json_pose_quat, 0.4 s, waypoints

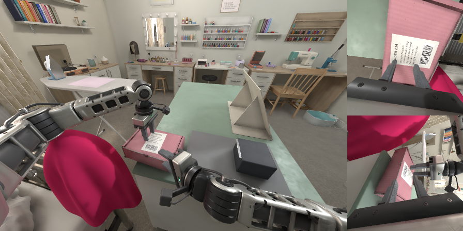R 354 123 109, 51 78 -36, 19 31 93, 40. L 467 237 90, 1 0 -100, -100 7 0, 44. Base. Head 16 34. Camera 126 25 453, 80 23 -56, 27 -96 0
{"right": {"position": [0.354, 0.123, 0.109], "rotation": [0.161, 0.232, 0.792, 0.541], "gripper": 0.040}, "left": {"position": [0.467, 0.237, 0.090], "rotation": [0.002, -0.682, 0.731, -0.001], "gripper": 0.044}, "base": [0.000, 0.000, 0.000], "head": [0.278, 0.593]}

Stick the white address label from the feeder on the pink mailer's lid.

{"right": {"position": [0.351, 0.079, 0.153], "rotation": [0.075, 0.105, 0.818, 0.560]}, "left": {"position": [0.450, 0.207, 0.088], "rotation": [0.002, -0.682, 0.731, 0.000], "gripper": 0.014}, "head": [0.277, 0.593]}
